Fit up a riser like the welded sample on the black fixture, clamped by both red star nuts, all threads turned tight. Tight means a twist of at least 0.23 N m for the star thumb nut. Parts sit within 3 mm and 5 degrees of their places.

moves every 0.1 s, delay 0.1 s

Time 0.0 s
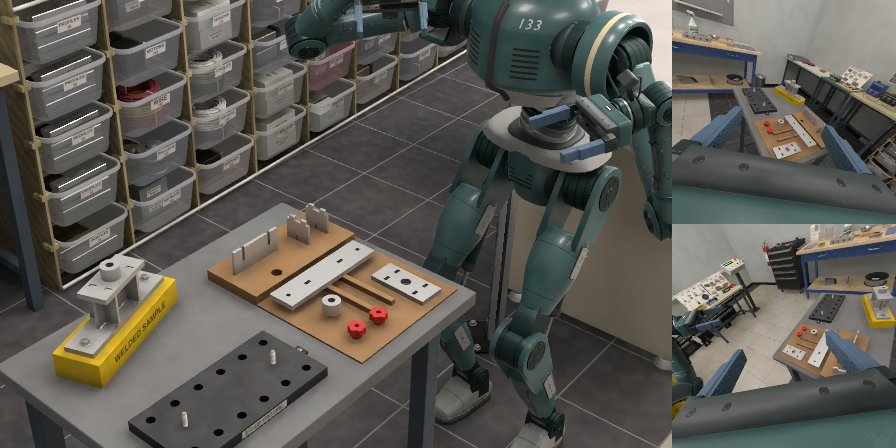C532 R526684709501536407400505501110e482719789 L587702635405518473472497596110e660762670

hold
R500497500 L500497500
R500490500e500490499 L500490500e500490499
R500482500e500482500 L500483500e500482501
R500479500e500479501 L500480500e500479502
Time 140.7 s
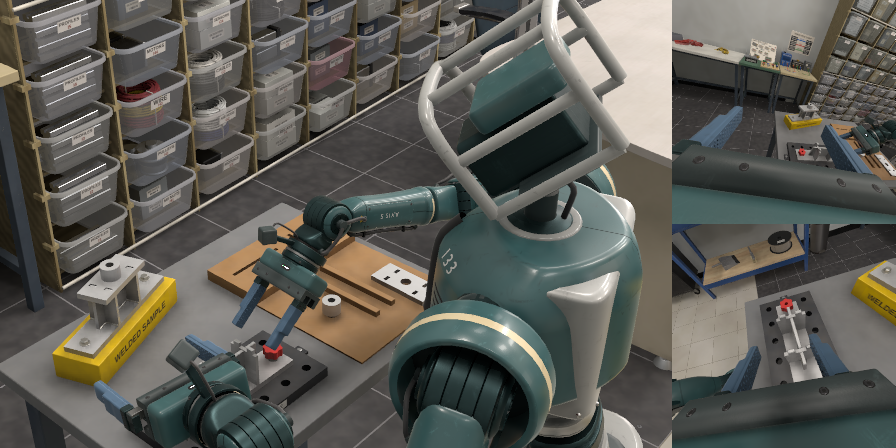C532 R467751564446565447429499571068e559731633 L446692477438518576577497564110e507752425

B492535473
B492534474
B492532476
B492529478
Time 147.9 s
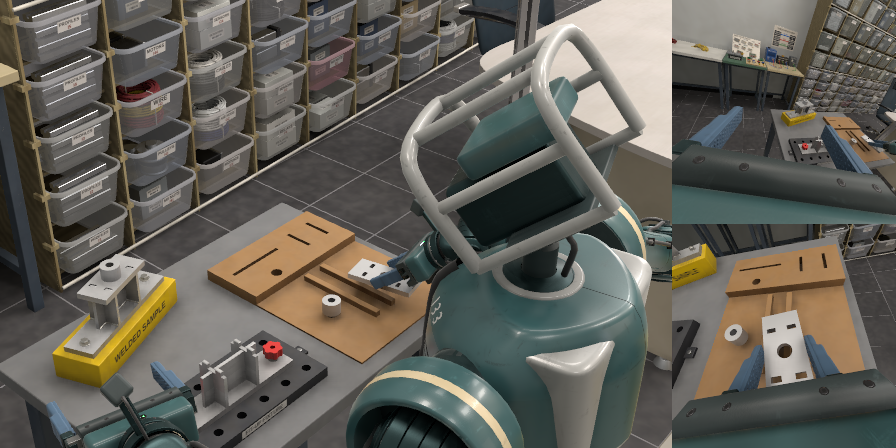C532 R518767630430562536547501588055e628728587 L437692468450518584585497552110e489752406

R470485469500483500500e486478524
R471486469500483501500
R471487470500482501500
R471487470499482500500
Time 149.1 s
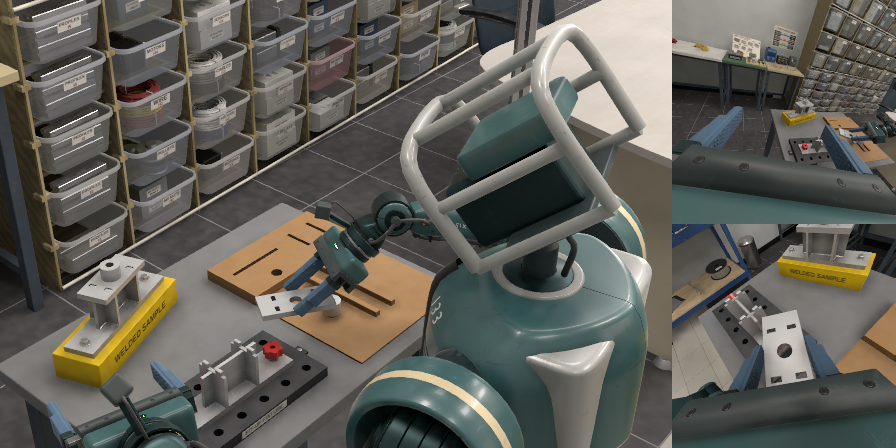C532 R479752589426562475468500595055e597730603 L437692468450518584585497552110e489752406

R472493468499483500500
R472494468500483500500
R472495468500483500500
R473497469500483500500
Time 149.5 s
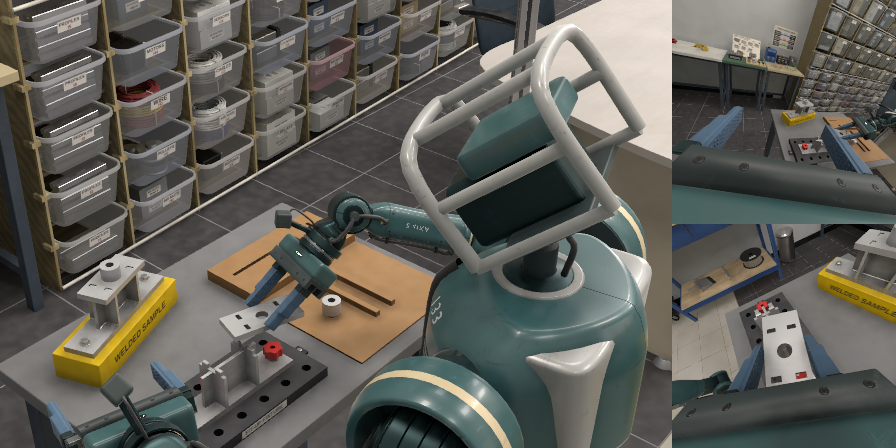C532 R467749574435562457444500583055e578735602 L437692468449518584585497552110e489752406

R477501473500485500500
R481505477500487501500
R487509484500490501500
R493511491500493500500
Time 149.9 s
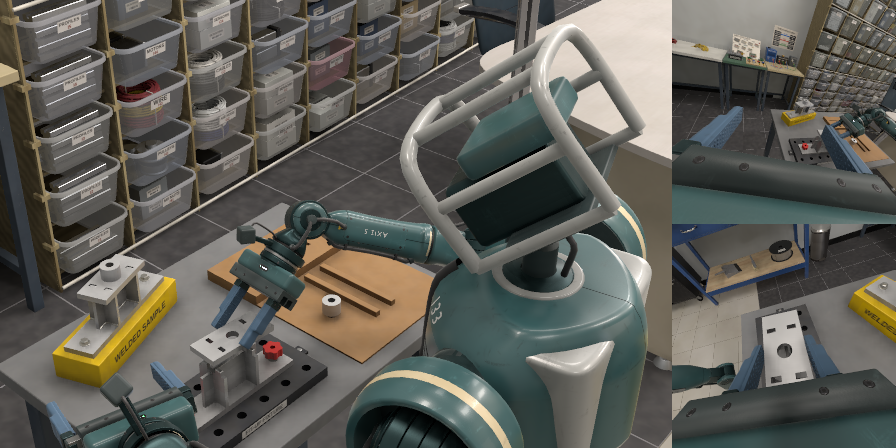C532 R457750563446562443427500568055e561736597 L437692468450518584585497552110e489752406

R498507497
hold
hold
hold
hold
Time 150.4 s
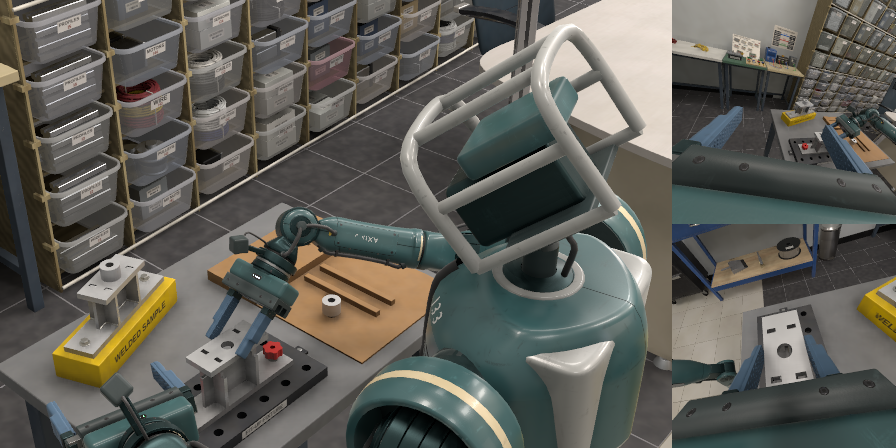C532 R456753561449562441424500565055e557736596 L437692468450518584585497552110e489752406

hold
R500504500
R500507501500500501500
R500507501
R500504500
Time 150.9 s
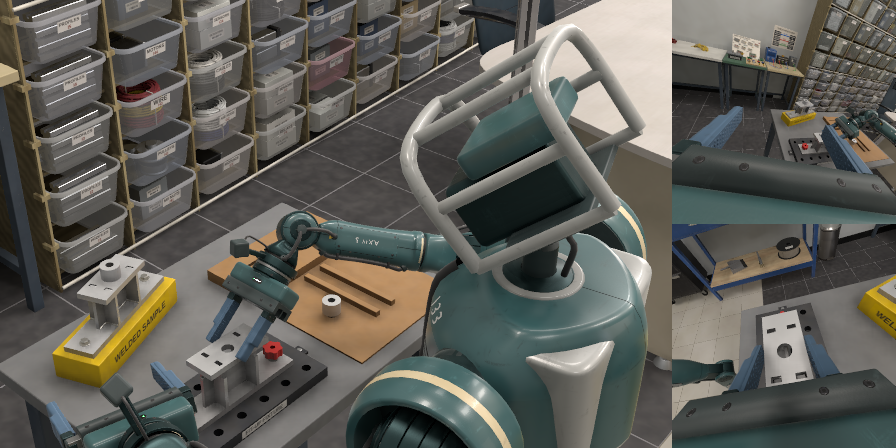C532 R456755562448562441424499565055e558737595 L437692468450518584585497552110e489752406

R500503499
R500503500
hold
hold
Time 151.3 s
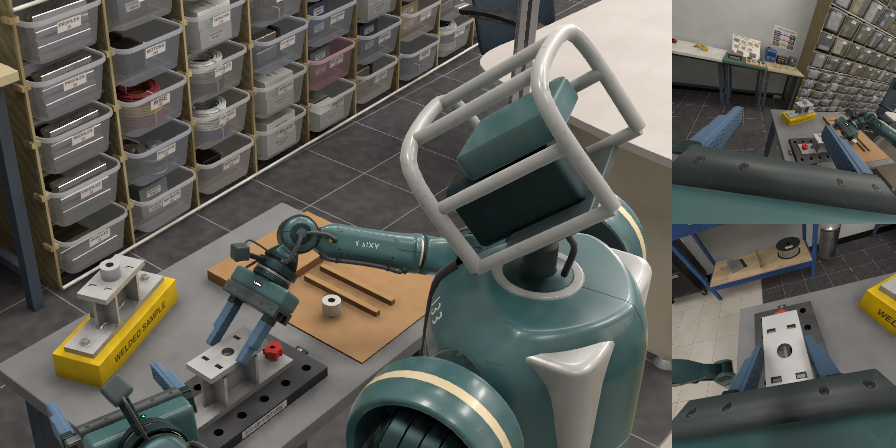C532 R456756562448562441424499565055e558738595 L437692468450518584585497552110e489752406

hold
R500501500
R500502500
R500503500
R500502500
R500501500500499500500
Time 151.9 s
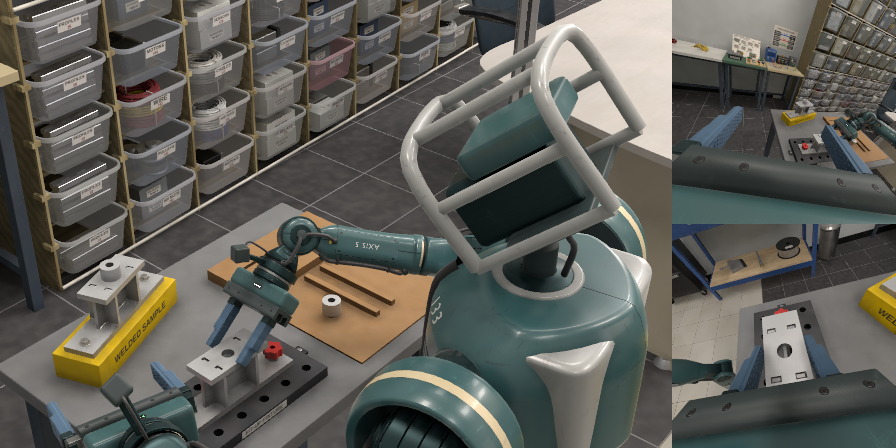C532 R456757562448562441424499565055e558738595 L437692468450518584585497552110e489752406

hold
R500501500500500500500
hold
R500501500500500500512
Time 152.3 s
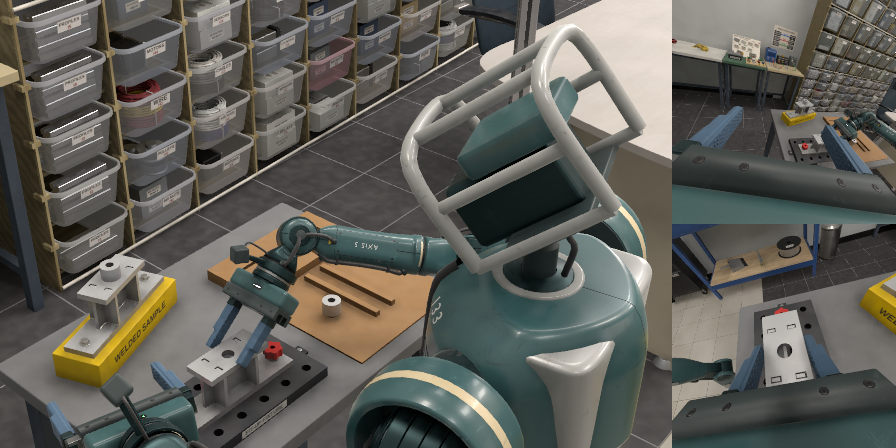C532 R456757562449562441424499565055e558738595 L437692468450518584585497552110e489752406

hold
hold
hold
hold
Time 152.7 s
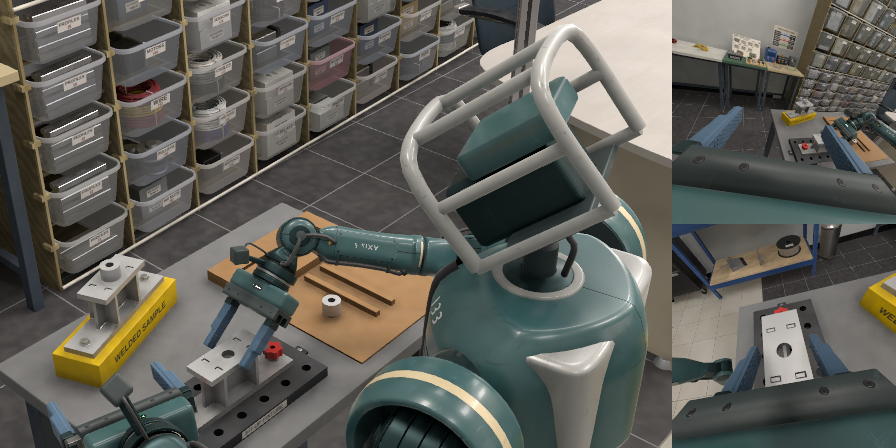C532 R456758562449562441424499565067e558738595 L437692468450518584585497552110e489752406

hold
R500492500
R501485501
R505483508500501500500
R512485517500503500500
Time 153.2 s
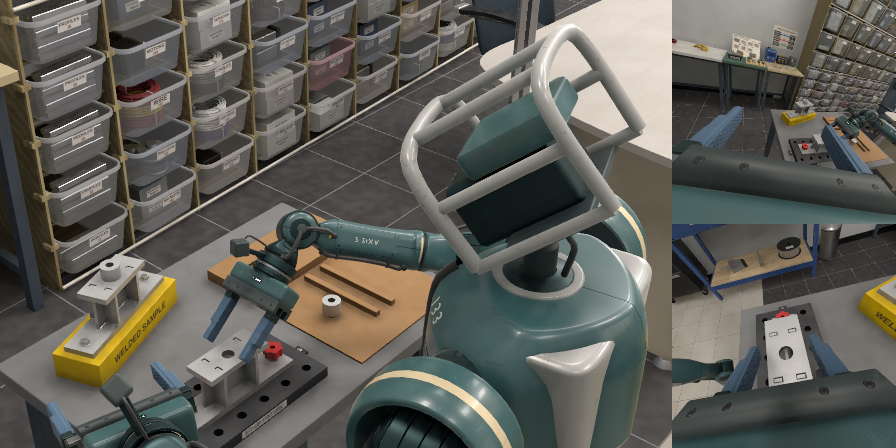C532 R456754562449562441424499565067e558737595 L437692467450518584585497552110e489752406

R521490528500504500500
R527496537499504500500
R530500541499505500500
R531503542500505500500
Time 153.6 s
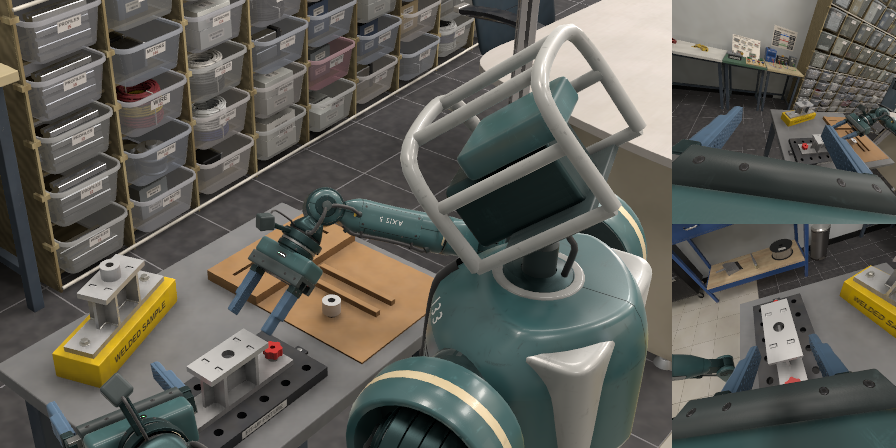C532 R466750576445562444428499570067e567734601 L437692468450518584586497552110e489752406

R531506541500505500500
R530508541500505500500
R530510541500505500500e528496502
R530511541500504499500
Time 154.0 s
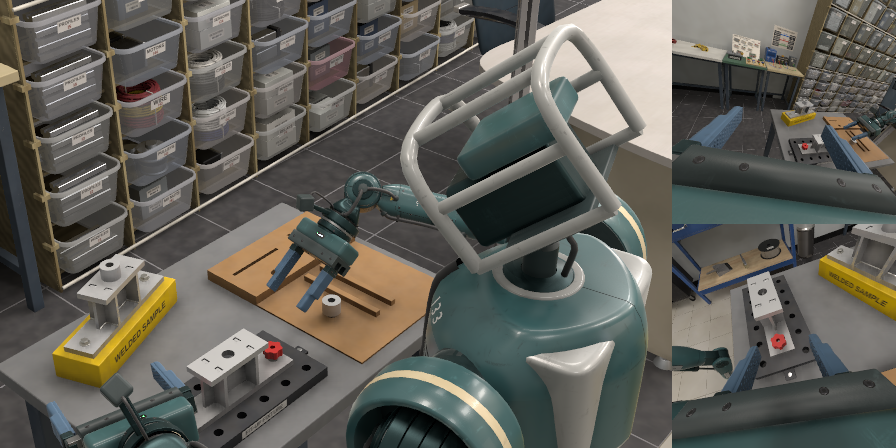C532 R480753594440561449434499575067e583731604 L437692468450518584586497552110e489752406

R530513540500504499500
R530515540500505500500
R528518537500505500500
R525520533500505500500
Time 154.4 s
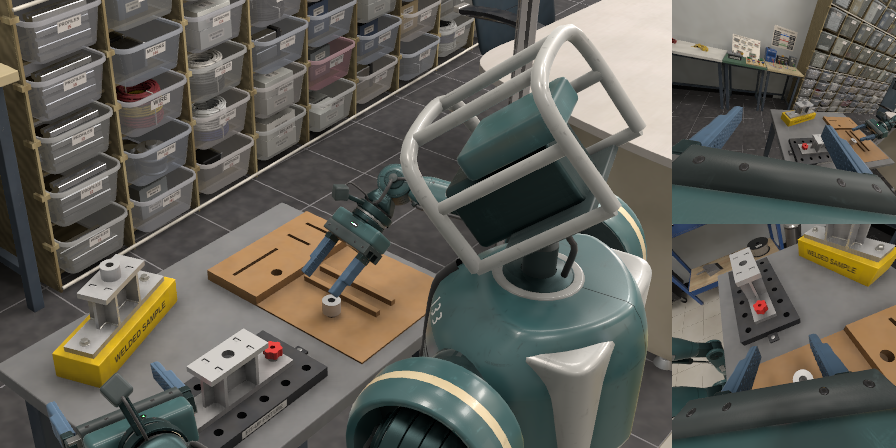C532 R493759612437561453440499580067e594728604 L437692468450518584586497552110e489752406

R518520524
R511518515500502500500
R505511506
R501504501500501499500
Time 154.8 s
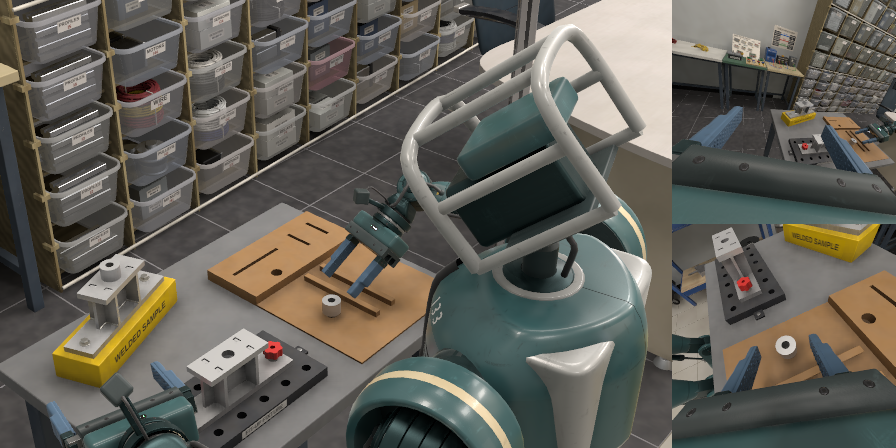C532 R500767622434561455443499582067e598729604 L437692468450518584585497552110e489752406

hold
hold
R496505497500500500478
R491510494
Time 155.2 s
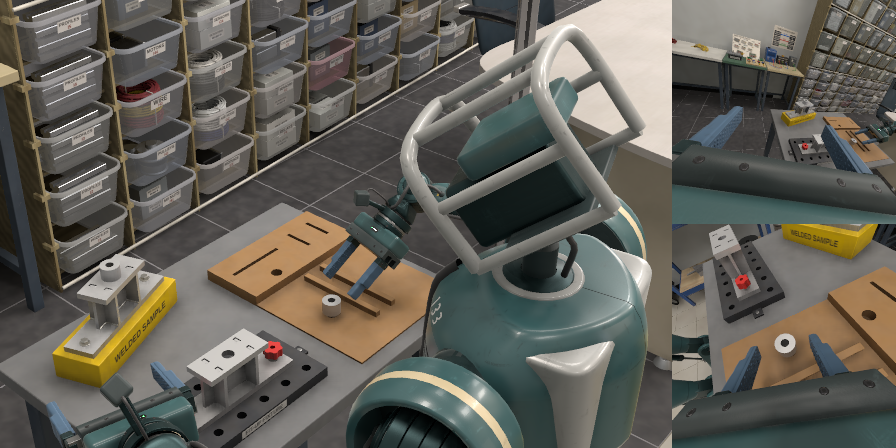C532 R500767622435562456444500583067e598729603 L437692468450518584585497552110e489752406

R491513494
R493514495501500500500
R495513496
R496511497
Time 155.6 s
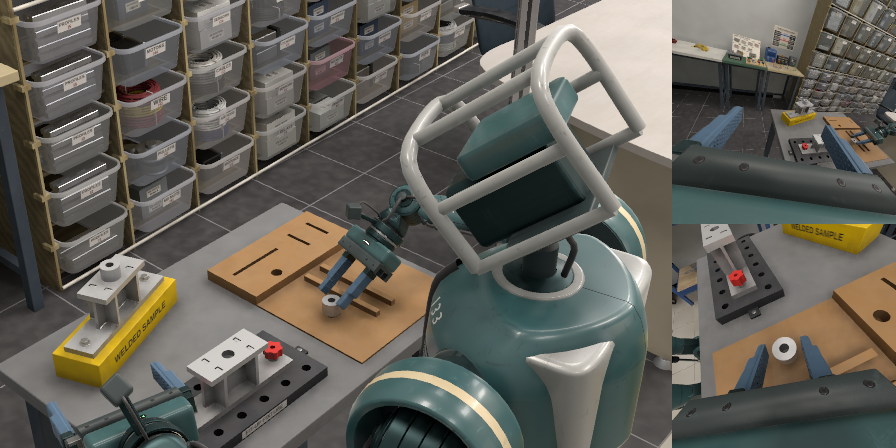C532 R496773619435562456444499583045e595732602 L437692468450518584585497552110e489752406

R498506499
hold
hold
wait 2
R500500500500500500460
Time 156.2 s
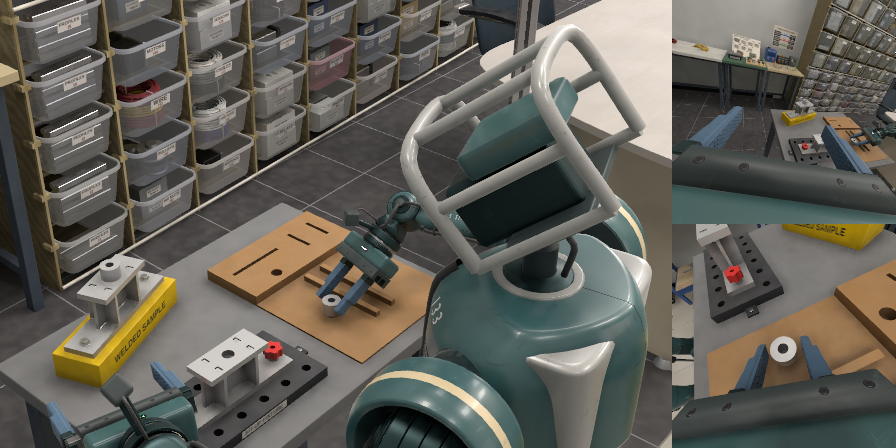C532 R495775619435562456444499583045e594733602 L437692468450518584585497552110e489752406

R500500499500500500460
R500500500500500500460
hold
hold
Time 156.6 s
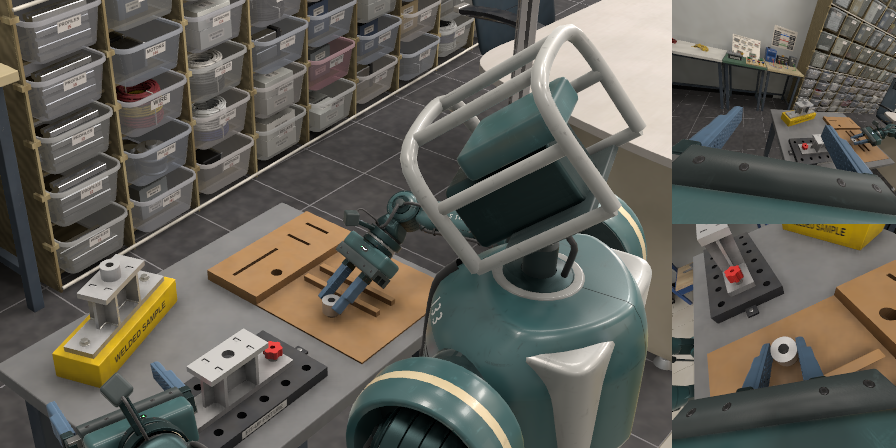C532 R495775619435562456444499583032e594733602 L437692468450518584585497552110e489752406

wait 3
R500493499
R498485498
R492479490500498500500
R486476480500497500500
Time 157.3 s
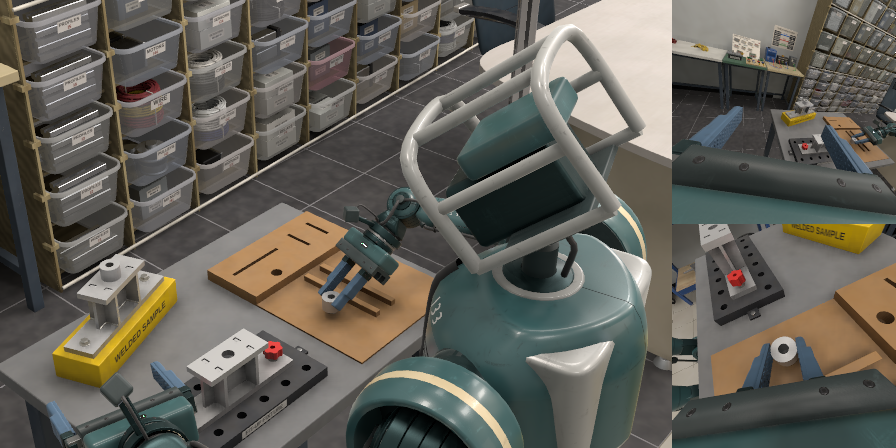C532 R495772618435562456444499583032e594732602 L437692468450518584585497552110e489752406

R479474471500496500500
R475474465499495501500
R473475462499495501500
R473477462500495500500
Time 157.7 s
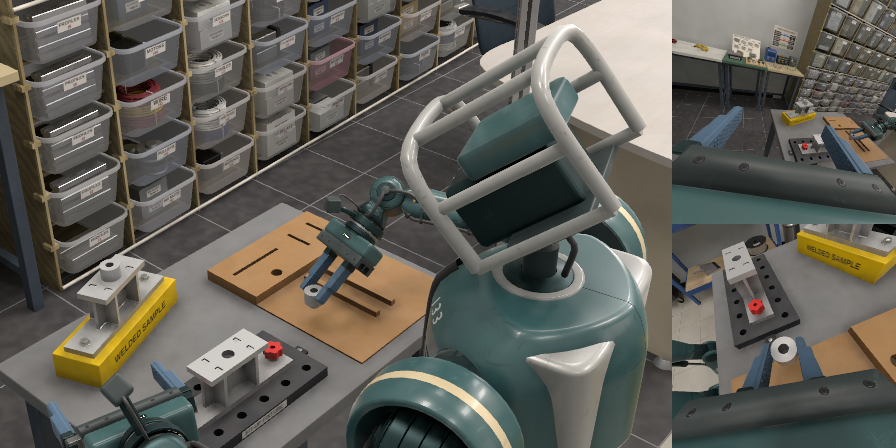C532 R486761606437562452439499579032e590731604 L437692468450518584585497552110e489752406

R473478461500495500500
R472479460500495500500
R472481460500495500500
R472483460500495500500
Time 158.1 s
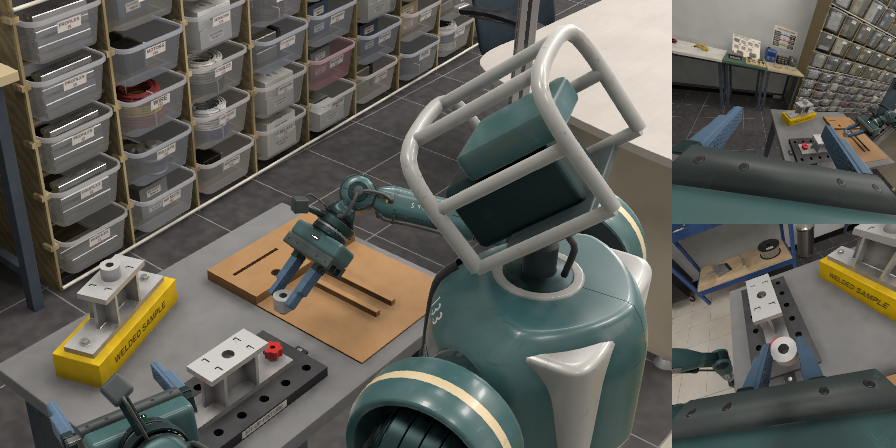C532 R474751588441562448433499574032e579732604 L437692468450518584585497552110e489752406

R472486460500495500500
R472489460500495501500
R475496465499496501500
R480503472500497500500
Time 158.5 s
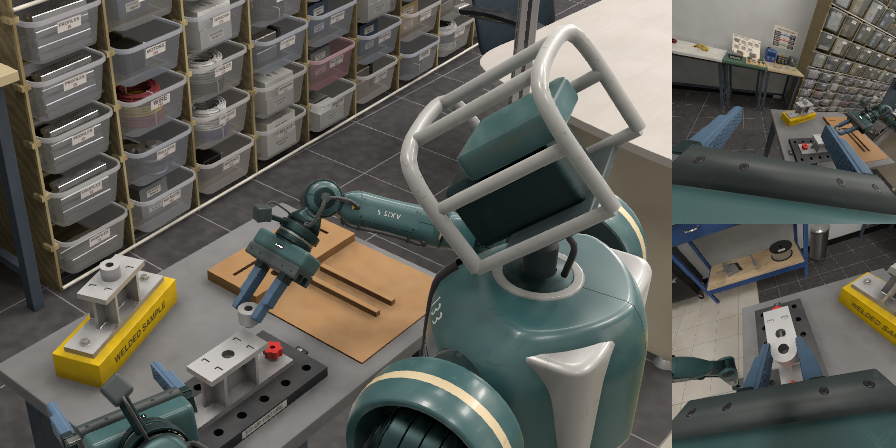C532 R462745570446562443427499569032e564732601 L437692468450518584585497552110e489752406

R488509482500497500500
R495511491
R499508497
hold
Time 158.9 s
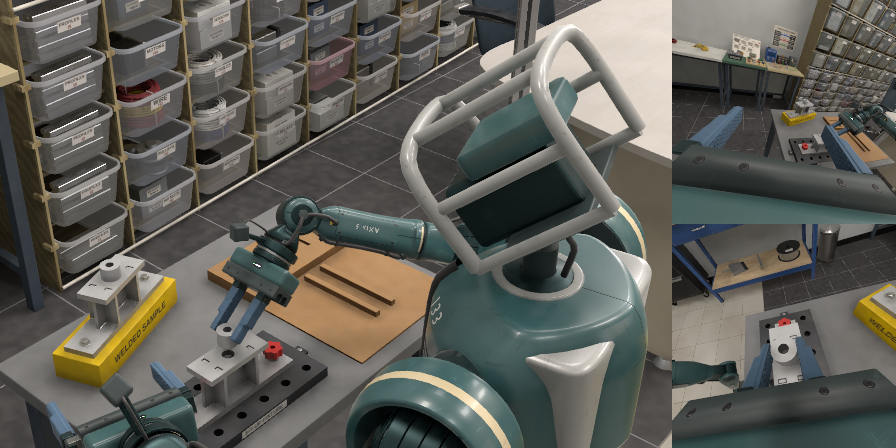C532 R456748562448562441425500566032e557734597 L437692468450518584585497552110e489752406

hold
R499504500
R499507500
R499507500
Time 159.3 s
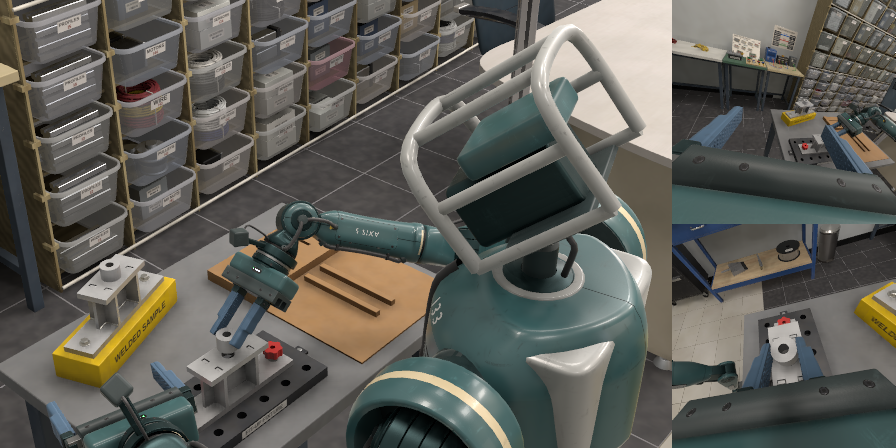C532 R456750561448562441425500566032e557735597 L437692468450518584585497552110e489752406

R500504500
R500503500
R500503500
Re500503497
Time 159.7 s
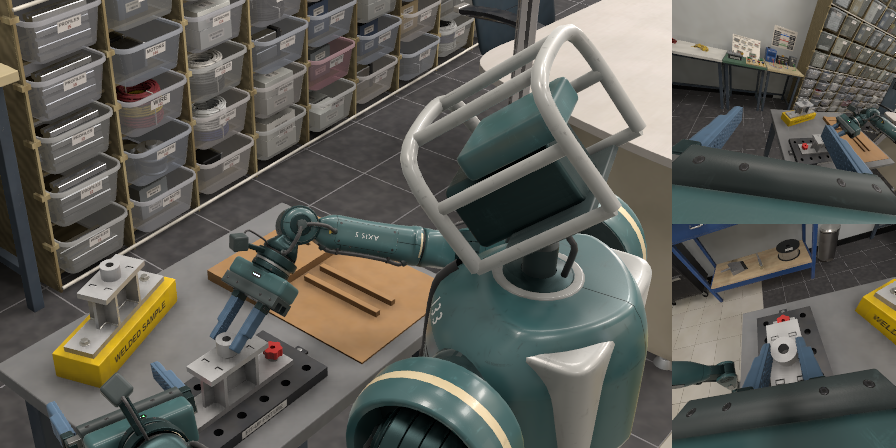C532 R455752561448562441425500566032e557736596 L437692468450518584585497552110e489752406

hold
hold
hold
R500501500
R501503500
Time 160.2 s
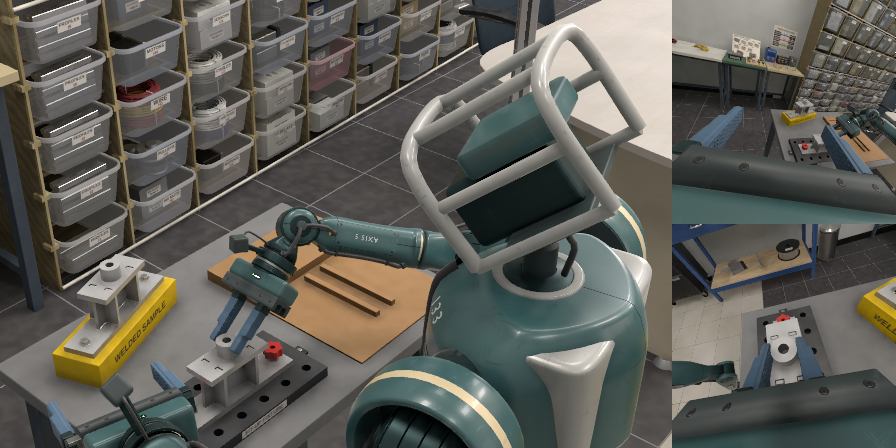C532 R455752561448562441425500566032e557736596 L437692468450518584585497552110e489752406

R501504500
hold
R500501500
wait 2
R500501500500500500513
